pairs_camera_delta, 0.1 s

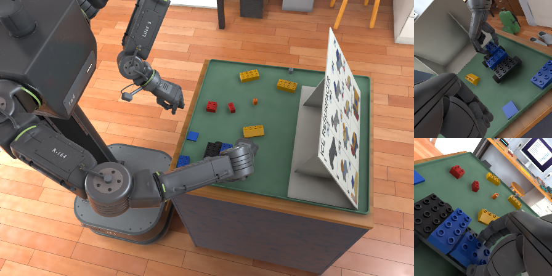R 99 63 1004, 8 51 86, 27 -84 47, 27, tips 13 19 104, 20 58 105, 5 58 105, -8 35 47, -18 35 42. L -101 -81 1043, 10 51 85, -96 -19 22, 0, tips 18 -37 68, 15 -38 104, 5 -37 63, -9 -34 56, -19 -33 50. Base. Camera 958, -10 -52 -85

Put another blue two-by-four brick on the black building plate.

R: position x=-2 y=+1 z=+2 rotation rx=+0.0 ry=-0.3 rz=-0.4 grip=-15 thumb thumb_x=+1 thumb_y=+18 thumb_z=-5 index index_x=-1 index_y=-9 index_z=-2 middle middle_x=+0 middle_y=-9 middle_z=-3 ring ring_x=+0 ring_y=+0 ring_z=+0 little little_x=+0 little_y=+0 little_z=+0 | L: position x=+0 y=+0 z=+0 thumb thumb_x=+0 thumb_y=+0 thumb_z=+0 index index_x=+0 index_y=-2 index_z=+0 middle middle_x=+0 middle_y=+0 middle_z=+1 ring ring_x=+0 ring_y=+0 ring_z=+0 little little_x=+0 little_y=+0 little_z=+0 | base forward=+0 left=+0 turn_left=+0.0
